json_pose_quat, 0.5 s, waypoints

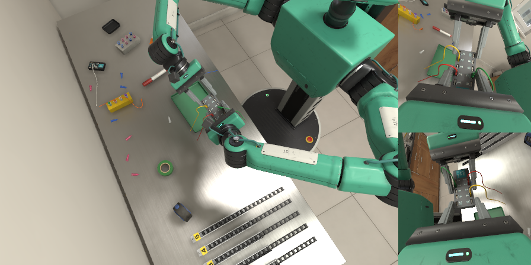R 542 -60 241, -25 71 -65, 90 -8 -43, 49. L 539 -6 229, -29 -84 -47, -90 7 43, 53. Base. Camera 782 293 988, -18 -33 -93, -82 57 -4
{"right": {"position": [0.542, -0.060, 0.241], "rotation": [0.397, -0.723, -0.551, -0.127], "gripper": 0.049}, "left": {"position": [0.539, -0.006, 0.229], "rotation": [0.483, 0.655, -0.551, 0.183], "gripper": 0.053}, "base": [0.000, 0.000, 0.000]}

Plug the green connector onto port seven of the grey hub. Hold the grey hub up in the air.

{"right": {"position": [0.542, -0.060, 0.242], "rotation": [0.397, -0.722, -0.552, -0.127], "gripper": 0.040}, "left": {"position": [0.533, -0.028, 0.220], "rotation": [0.484, 0.655, -0.549, 0.187]}}
